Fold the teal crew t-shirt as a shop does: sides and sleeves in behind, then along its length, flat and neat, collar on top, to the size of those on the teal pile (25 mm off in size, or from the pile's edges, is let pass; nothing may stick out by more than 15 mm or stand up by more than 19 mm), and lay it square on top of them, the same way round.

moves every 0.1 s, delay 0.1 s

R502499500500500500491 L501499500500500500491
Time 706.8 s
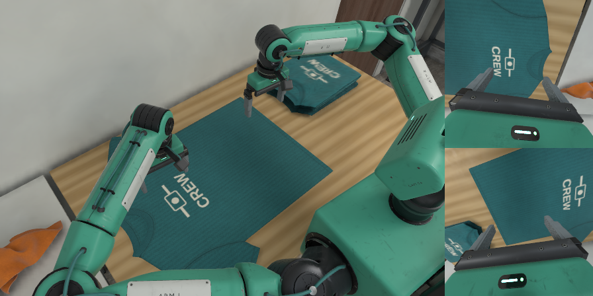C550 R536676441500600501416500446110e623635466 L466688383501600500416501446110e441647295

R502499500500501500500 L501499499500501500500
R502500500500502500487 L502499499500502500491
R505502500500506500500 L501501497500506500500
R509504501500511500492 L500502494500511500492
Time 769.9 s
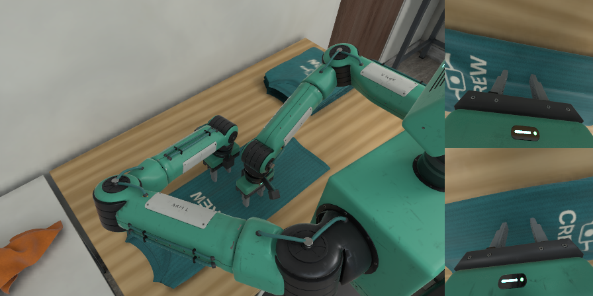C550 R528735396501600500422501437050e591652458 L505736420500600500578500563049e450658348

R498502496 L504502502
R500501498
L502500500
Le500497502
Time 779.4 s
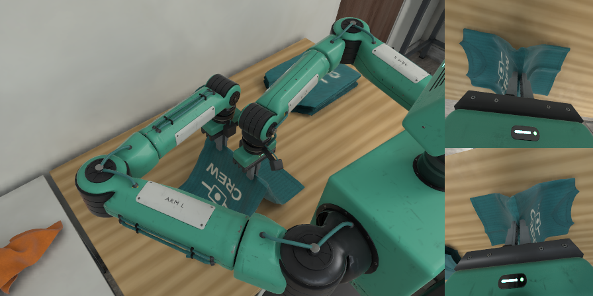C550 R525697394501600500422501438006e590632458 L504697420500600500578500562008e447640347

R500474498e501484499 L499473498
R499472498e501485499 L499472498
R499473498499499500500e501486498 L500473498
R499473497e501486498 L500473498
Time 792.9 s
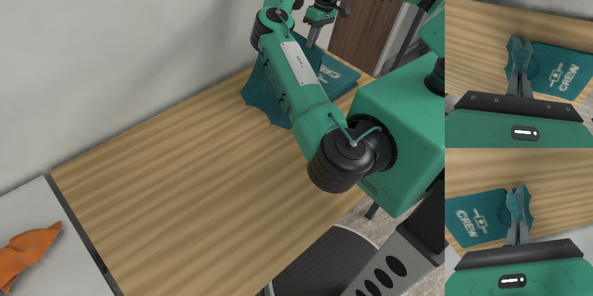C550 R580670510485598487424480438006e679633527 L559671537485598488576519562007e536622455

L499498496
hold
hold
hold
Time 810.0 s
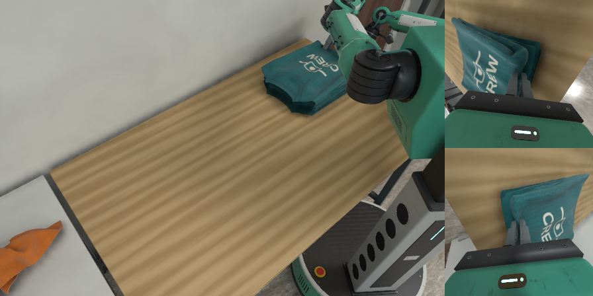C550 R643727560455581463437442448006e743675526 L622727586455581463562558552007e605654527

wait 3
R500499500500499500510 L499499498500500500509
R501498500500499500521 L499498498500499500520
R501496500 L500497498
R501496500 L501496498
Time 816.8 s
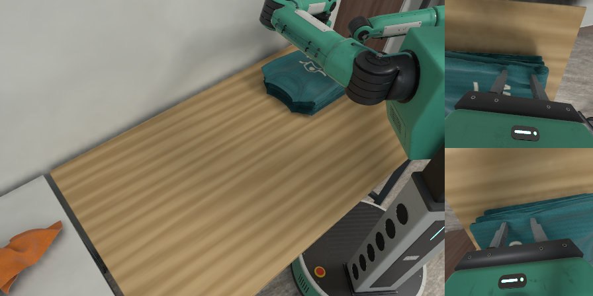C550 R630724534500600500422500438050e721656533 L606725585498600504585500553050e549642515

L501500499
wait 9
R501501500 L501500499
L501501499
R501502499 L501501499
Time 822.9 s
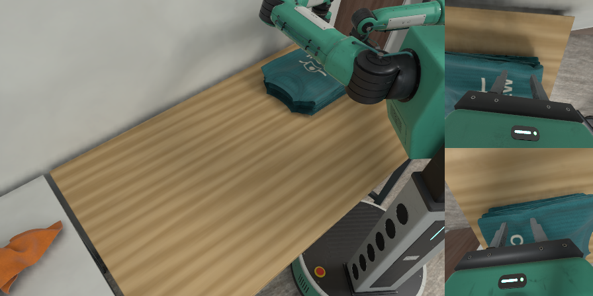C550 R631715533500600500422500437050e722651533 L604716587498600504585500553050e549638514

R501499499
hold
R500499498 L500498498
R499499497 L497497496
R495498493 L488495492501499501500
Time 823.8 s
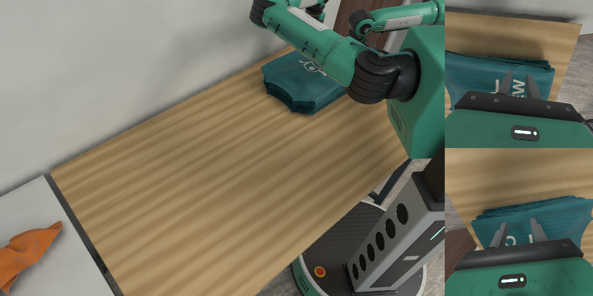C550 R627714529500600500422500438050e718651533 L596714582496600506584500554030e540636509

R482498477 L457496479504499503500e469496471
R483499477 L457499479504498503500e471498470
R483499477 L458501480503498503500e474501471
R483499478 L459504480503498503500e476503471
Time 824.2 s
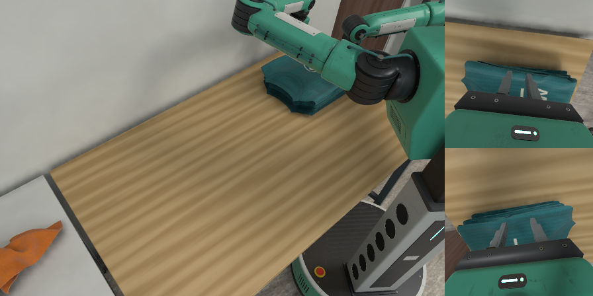C550 R617714518500600500422500438050e710651532 L574713573491599514582500557030e526634495

R484500479 L461507481504499503500e479502472
R487501481 L468510484503499503500
R491500486 L477509489502499502500
R495500492 L487507494
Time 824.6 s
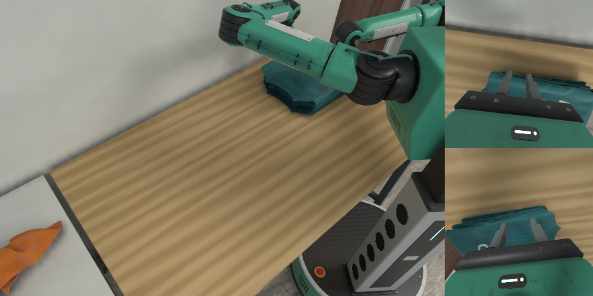C550 R610714510500600500422500437050e701652531 L558716566487597518581500558030e516635483

R499500496 L495504497
L499501498
hold
hold
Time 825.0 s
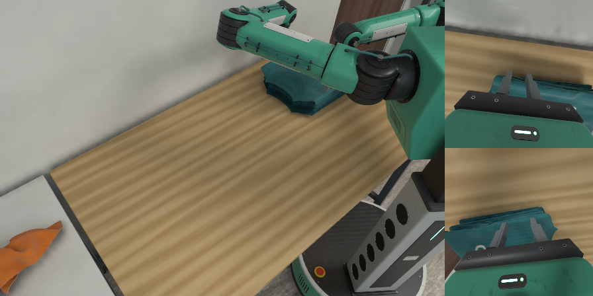C550 R609714509500600500422500438050e699652530 L556718565487597519581500558030e514636480

hold
R500499497500500500481 L501499499
R499500495 L500501499501499501500
R497502490499500499500 L499505500
R495504486 L498509500500499500500
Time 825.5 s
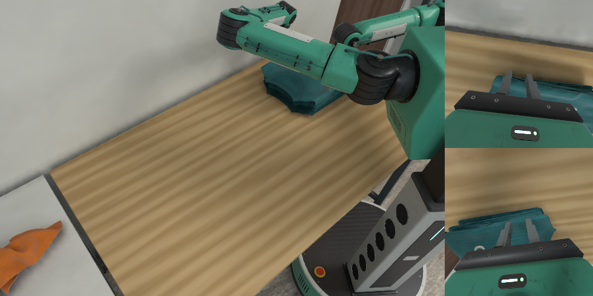C550 R609714507500600500422500438031e698653530 L555719565486597519581500559030e514636480

R494509484499500499500 L497512500500498500500
R493513484498500498500 L498514500
R494517487498500498500 L500515499501499500500
R496519490498500499500 L500514499501498500500
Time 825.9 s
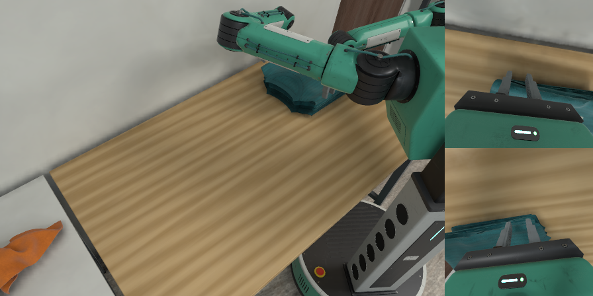C550 R605719501503600497422500438031e693655528 L554725565486597519580500561030e514638481

R499519494498500499500 L501513499
R500516497498500499500 L501511499500499501500
R500511499 L501507499
R500505499 L501503498500499500500
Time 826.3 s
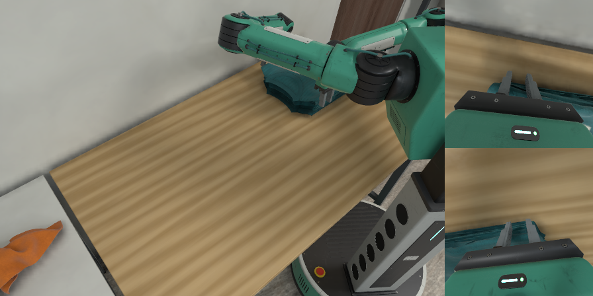C550 R604727499505600494422500438031e690660526 L554731565485597519578500562030e515641482

R500501499 L501500498
R500500499 L502499498
R500500501 L503499497499500499500
R499500502 L504500496498500498500
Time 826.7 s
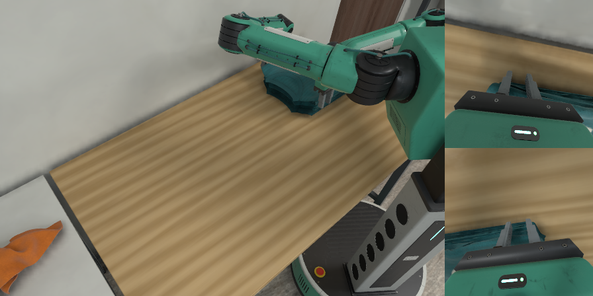C550 R604728499505600494422500438031e690661526 L554732565485597519578500563030e515642482

R499500502 L504500495497500498500
R498500502 L504500495497500498500
R498500502 L505500495497500497500
R498500502 L505500495497500497500e502499503
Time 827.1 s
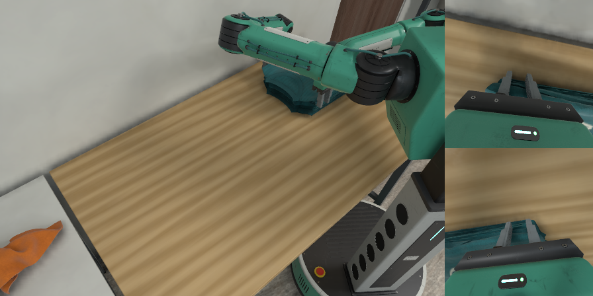C550 R603729501505600494422500438031e689661525 L555732563488598515578500563030e515642483

R499500502 L504500494497500498500e502499503
R499500502 L504500495498500498500e502501503
R500500501 L503500496498500499500
hold
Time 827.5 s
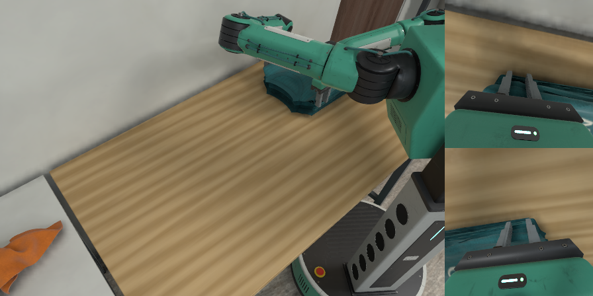C550 R602729502505600494422500438031e689661525 L557733561492599510578500563030e516641483

R501499500
hold
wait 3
R502499498 L500498501501501500500
R504498495 L498497503503501501500
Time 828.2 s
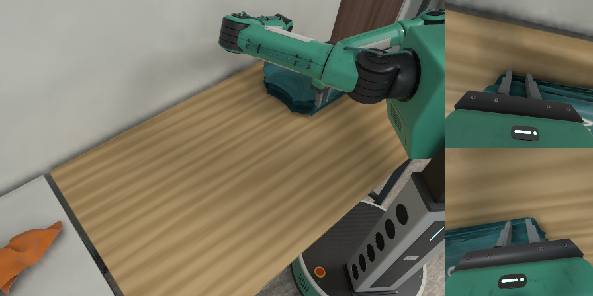C550 R602729502504600494422500438031e689661525 L557733561492599510578500563030e516641483

R505495493501500500500 L496494505504501503500
R506490494 L496488506505501504500
R505485495501500501500 L497482505504500503500
R503481497502500502500 L500478503502500502500
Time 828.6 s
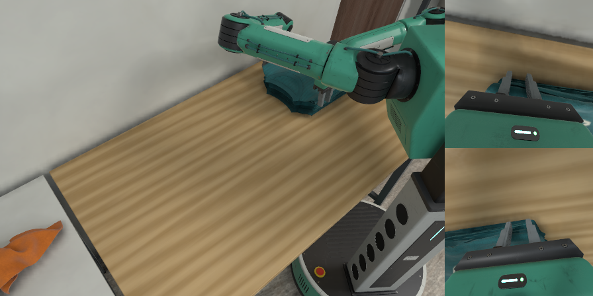C550 R604727500504600495422500438031e690660526 L555730564488598516579500562030e515641482

R502479500502500501535e503493503 L503476501501501501536
R501479502502500501500 L505475500500502499500e500490499
R500480503 L506476499498501498500
R500481505501500501500 L509477498497501498500
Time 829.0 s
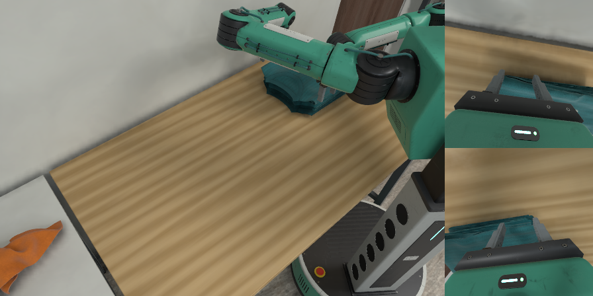C550 R604719500502600498422500438061e691656527 L556721564488598517580499560062e514637481

R500483506501500501500 L510481497496501497500
R500487506502500501500 L510485498496501497500
R500491505 L509490499496501497500
R500494503 L507494499497500498500
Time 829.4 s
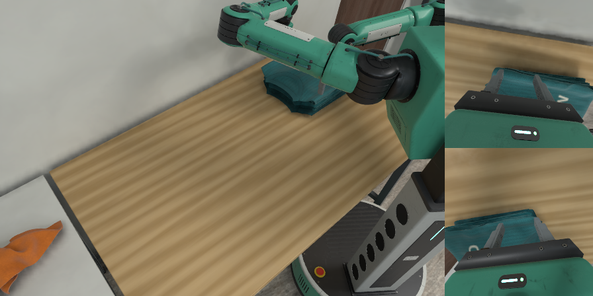C550 R604712503501600500422501438066e692652528 L560713564492599512581499559066e515634481

L503497499498500499500
hold
hold
hold
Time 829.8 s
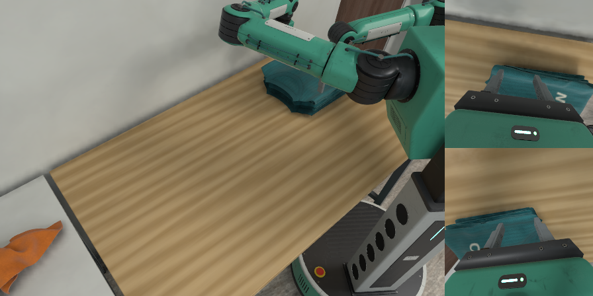C550 R603711504501600500422501438066e692651528 L560712564494599509581500559066e515634482

R501500500500500501474 L502499498500500500474
R500500501 L502500496
R498502503 L503502493
R496505504 L503504491499500499500
R496509504 L504508489
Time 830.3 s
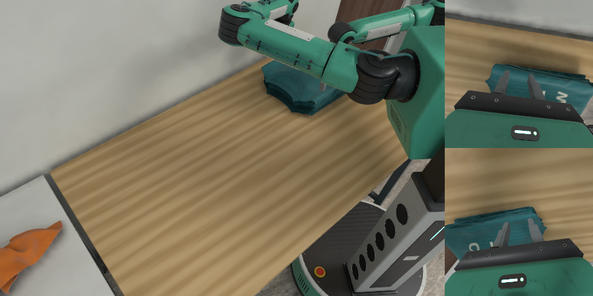C550 R603711505500600500422500438040e692651528 L561713563494599509581500559040e515634482

R496512504 L505511489498501499500
R498514503 L504514491498501499500
R499515502 L503516494498500499500
R500515501 L502516496498500499500
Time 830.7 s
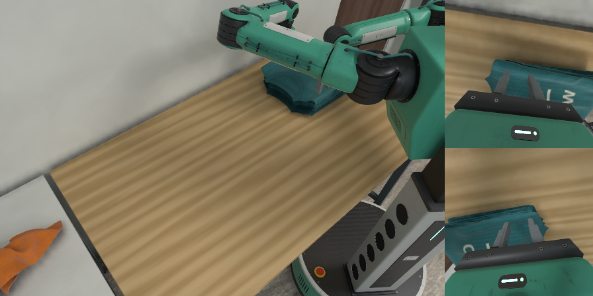C550 R601716507500600500422500438040e691654527 L562717559496600506581500558040e514636481

R500514500 L502516497498501499500e504503506
R501512500 L502514498e503504506
R501510499 L502510498499500499500e503506504
R501506499 L501506498e502504503
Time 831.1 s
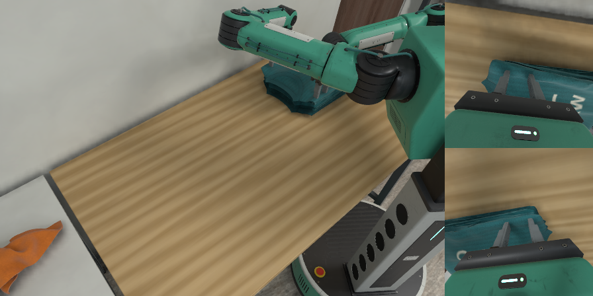C550 R600723508500600500422500438040e690657526 L563724558497600503582500558040e515638482

R500503499 L500503499500500500500
hold
L502499498
R501499500 L502499497
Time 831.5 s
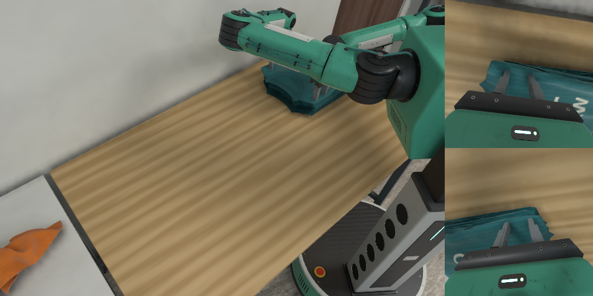C550 R600725508500600500422500438040e690658526 L563727557498600503582500558040e516639483

L503500497
R500500501 L503500496
R499500501 L504500495
R499500501 L504500495
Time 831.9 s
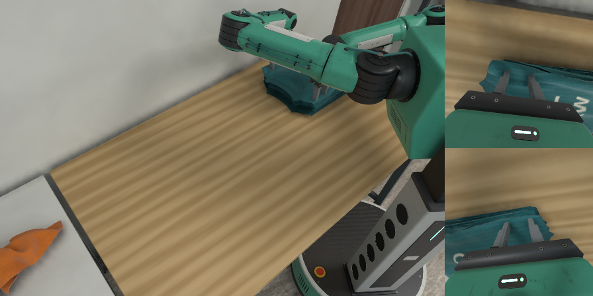C550 R600725508500600500422500438040e690658526 L564727556498600503582500558040e515639483

R500500501 L504500495
R500500501 L504500495
R500500501 L504500496
L503500497
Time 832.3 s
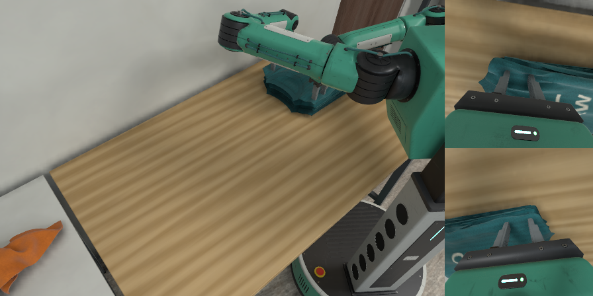C550 R599726509500600500422500438040e689658526 L565728555498600503582500558040e515639482

hold
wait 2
R501498499 L501498498
R501496499 L501496499
R501491500 L502492499
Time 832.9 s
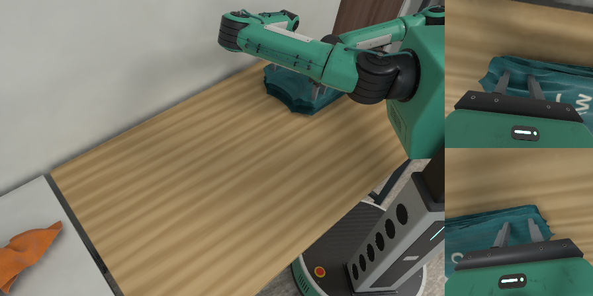C550 R599726509500600500422500438040e689658526 L565728554498600503581500558040e515639482

R501486500 L501486500501500501500
R502482499 L500481501
R502479499500500501500 L500479501501500501500
R504478501 L498479503502500501500
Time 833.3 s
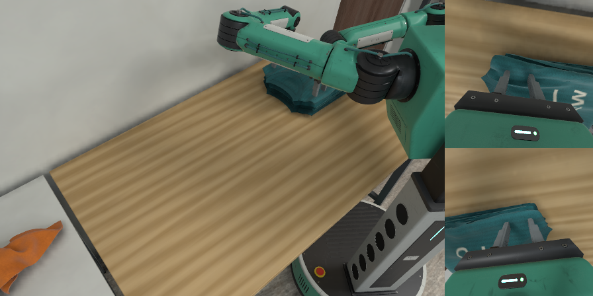C550 R599722509500600500422500438040e690655527 L565724554497600504582500558040e514638481

R506479501 L496480506
R507483502 L495485508501501501500
R508487502 L495489508
R506492501 L496494506
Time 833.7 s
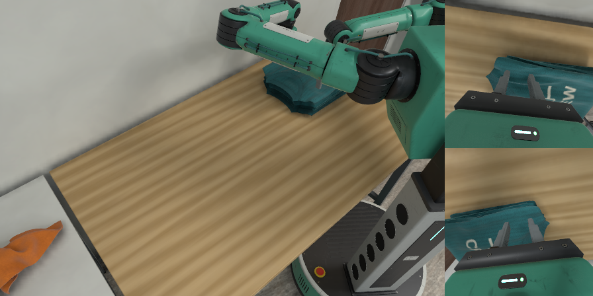C550 R601712510499600500422499438040e692651528 L563715557496600506582500557040e514636480

R504496500 L498497503
R502498500
hold
hold
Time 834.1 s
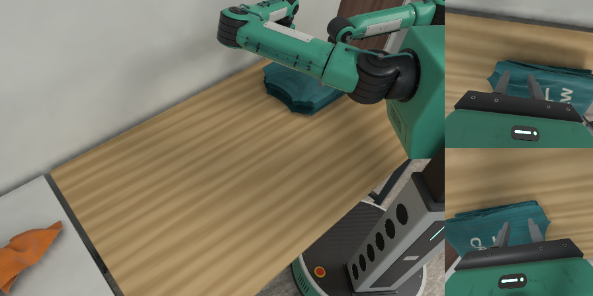C550 R603710511499600500422499438040e694650529 L562714559496600506582500557040e514635481

hold
L501500499501500500490e502498503
L500502499
L500506499500500500500
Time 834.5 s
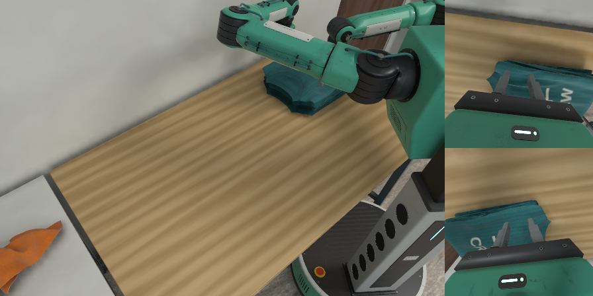C550 R603710511499600500422499438040e694650529 L562714559496600507582500557031e514635481

L499512499
L499515500499499500500
L499516499
L501517499
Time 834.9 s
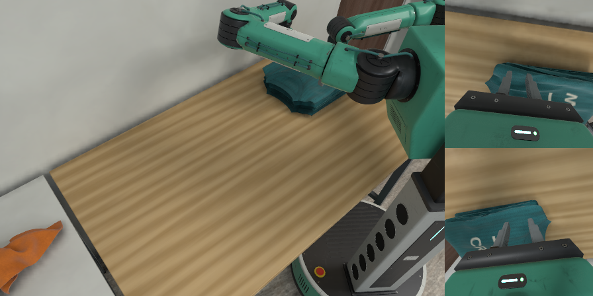C550 R603710511499600500422499438040e694650529 L561719559496600506582500558030e515636481

L501517499500500500500
L501515498
L501513498500500499500
L501508499
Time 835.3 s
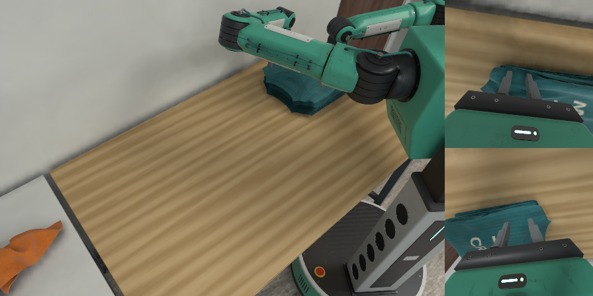C550 R603710511499600500422499438040e694650529 L561727559496600505582500558030e515640483

L501505498
hold
hold
hold
L502503498
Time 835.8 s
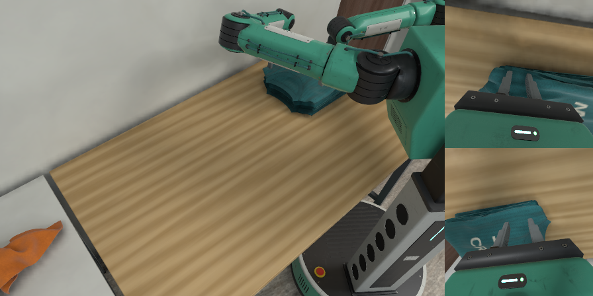C550 R603710511499600500422499438040e694650529 L561728559497600505582499558030e516641483

L503503497
L503503496
L504503494
L505503493499500500500
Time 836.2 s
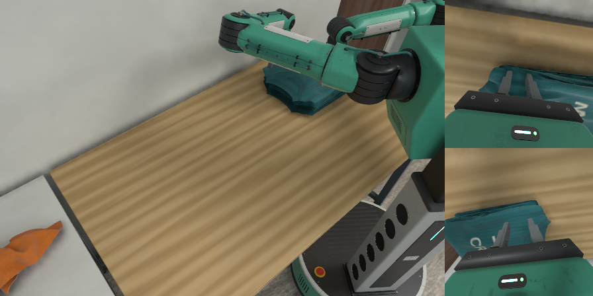C550 R603710511499600500422499438040e694650529 L561728559497600505581499558030e515640483

L505503493
L505503493e501499502
L505503493
L505503494
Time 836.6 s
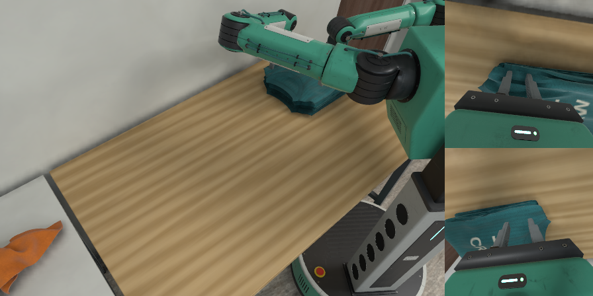C550 R603710511499600500422499438040e694650529 L563728557497600505581500558030e515640482

hold
L503503496
hold
L502503496
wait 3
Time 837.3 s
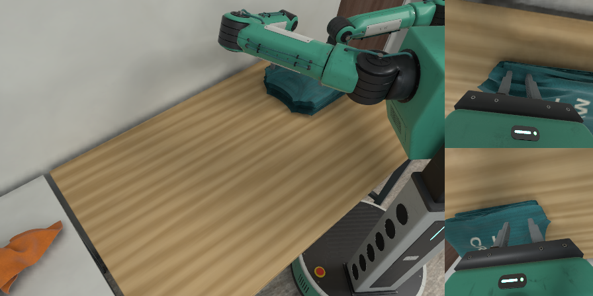C550 R603710511499600500422499438040e694650529 L563728556497600505581500558030e515640482

L502502497
L502501497
L502497497
L502493497
L501487498
L501482498
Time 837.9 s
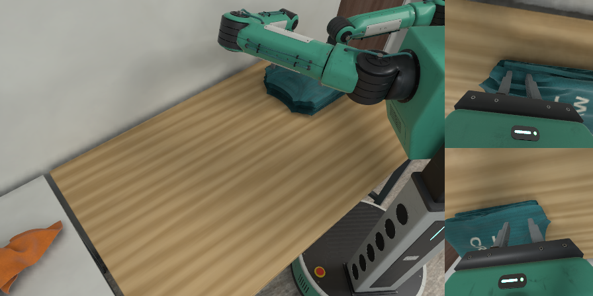C550 R603710511499600500422499438040e694650529 L564726556497600504581500558030e515639482

L501479499
L501478499500500500530
L501479499
L501481499
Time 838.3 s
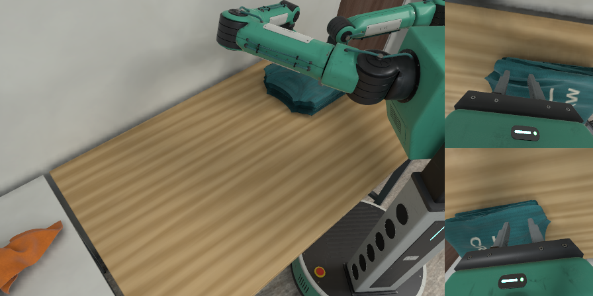C550 R603710511499600500422499438040e694650529 L564718556497600505582500558051e514637480

L501484500e501492501
L501488499
L501493499
L501496499
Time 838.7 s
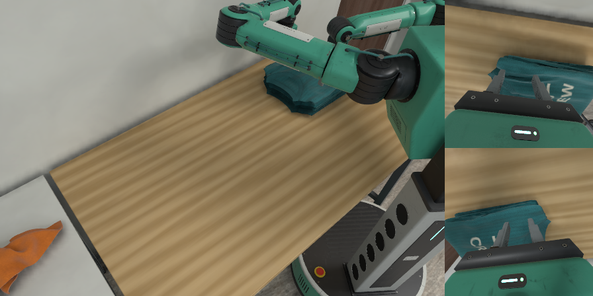C550 R603710511499600500422499438040e694650529 L564712556497600505582500558060e514634479

hold
hold
hold
R503498500500499500540 L504499501500500500490
R507497503500499500540 L507499504
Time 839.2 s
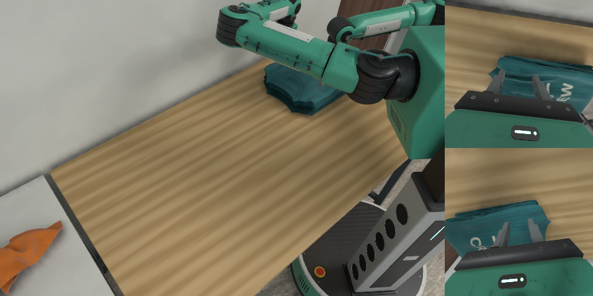C550 R603710511499600500422499438040e694650529 L564712556497600504582500558060e514634479

R514494509500500500540 L515498510
R520492515500500500534 L522498516
R525490518 L528498521
R527489519 L530497523
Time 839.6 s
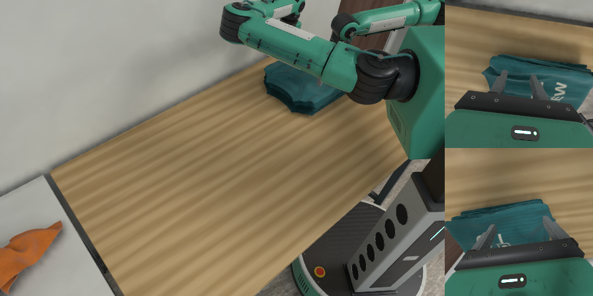C550 R608708515500600500422500437110e699648531 L569711560497600504582500558050e517634485

R525489518 L529497521500499500500
R522491516 L525498518e522499525
R515494511 L517498512500500499500
R509496505 L509498506
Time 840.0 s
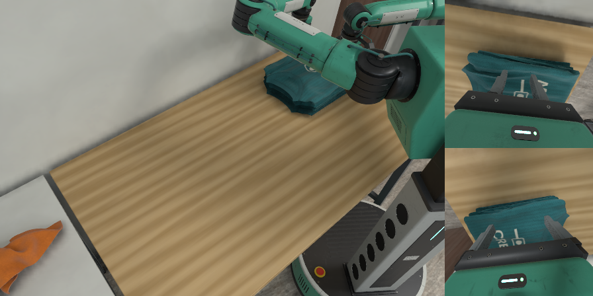C550 R619704523499600500422499437110e711646533 L581711570497600504581500559050e527633497

L503499501500500500500
R501499499
hold
hold
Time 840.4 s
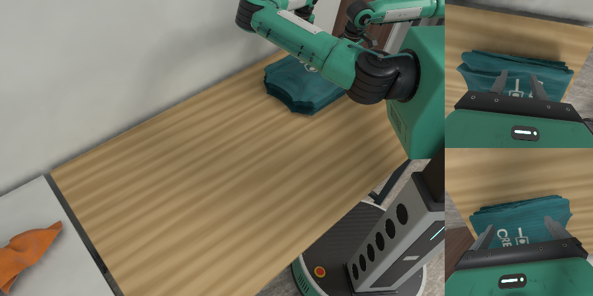C550 R620703524500600500422500437110e713645533 L583711572498600503581500559050e529633499

L502500499500500500487
L502501500
L503505501
L504509501
